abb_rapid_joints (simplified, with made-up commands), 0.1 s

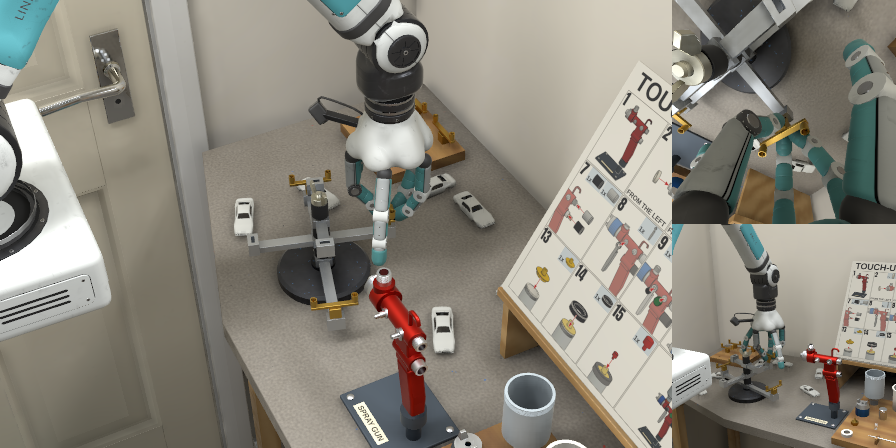R joints 1 30 113 -1 38 16, 541 -10 101, -2 -1 -100, 96 -28 -2, 9, tips 0 -12 147, 89 -29 145, 7 10 146, -7 10 147, -89 -29 146. Torso joints 759. Base. Camera 68 -989 1030, 28 70 -66, 91 -41 -4
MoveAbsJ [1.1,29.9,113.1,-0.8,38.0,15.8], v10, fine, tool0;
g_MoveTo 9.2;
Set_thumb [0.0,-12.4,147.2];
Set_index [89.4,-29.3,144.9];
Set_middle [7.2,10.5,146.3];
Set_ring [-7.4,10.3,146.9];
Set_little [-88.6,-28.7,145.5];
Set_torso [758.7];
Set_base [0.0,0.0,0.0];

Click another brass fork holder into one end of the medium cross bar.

MoveAbsJ [1.1,30.2,113.1,-0.8,37.7,15.8], v20, fine, tool0;
g_MoveTo 0.0;
Set_thumb [0.0,-0.1,139.9];
Set_index [90.1,-29.2,145.0];
Set_middle [3.3,0.6,140.3];
Set_ring [-3.0,-0.4,140.9];
Set_little [-88.5,-28.8,145.6];
Set_base [0.0,-0.1,0.0];
